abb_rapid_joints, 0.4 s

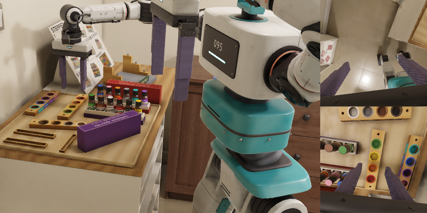R joints 92 68 -92 85 -89 90 -45, 478 -450 96, 0 0 -100, 88 -47 0, 60. L joints 140 48 -102 100 -52 109 -125, 370 239 368, 0 0 -100, 0 -100 0, 128. Torso joints 375. Base. Camera 617 908 631, -30 -86 -41, -95 31 6
T_ROB_R: MoveAbsJ [92.0,67.8,-91.8,85.0,-89.0,90.1,-44.7], vmax, fine, tool0;
T_ROB_R: g_MoveTo 60.5;
T_ROB_L: MoveAbsJ [140.2,48.0,-102.3,100.0,-52.2,108.9,-125.1], vmax, fine, tool0;
T_ROB_L: g_MoveTo 128.0;
Set_torso [375.3];
Set_base [0.0,0.0,0.0];

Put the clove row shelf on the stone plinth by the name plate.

T_ROB_R: MoveAbsJ [89.0,67.8,-92.5,84.8,-89.9,86.4,-44.9], vmax, fine, tool0;
